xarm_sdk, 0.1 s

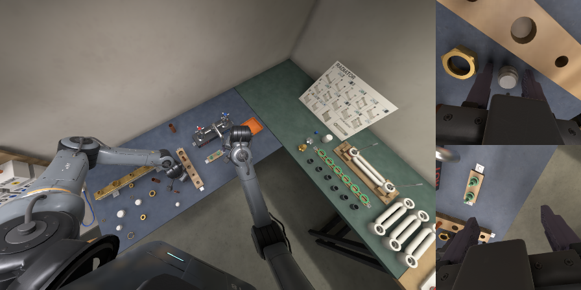R 462 33 231, 0 0 -100, 0 -100 0, 94. L 273 278 15, 0 0 -100, -18 -98 0, 46. Base. Head 22 69. Camera 212 21 944, 34 14 -93, 37 -93 0
right.set_servo_cartesian([462.2, 32.7, 231.4, -180.0, 0.0, 0.0])
right.set_gripper_position(850)
left.set_servo_cartesian([273.2, 277.7, 14.7, -179.9, -0.1, -10.5])
left.set_gripper_position(412)
base.move(0.0, 0.0, 0.0)
head.move(21.9, 68.7)

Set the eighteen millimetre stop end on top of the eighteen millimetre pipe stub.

right.set_servo_cartesian([462.0, 32.9, 231.6, -180.0, 0.0, 0.0])
left.set_servo_cartesian([273.2, 277.6, 14.8, -179.9, -0.2, -10.5])
left.set_gripper_position(50)
head.move(22.0, 68.7)
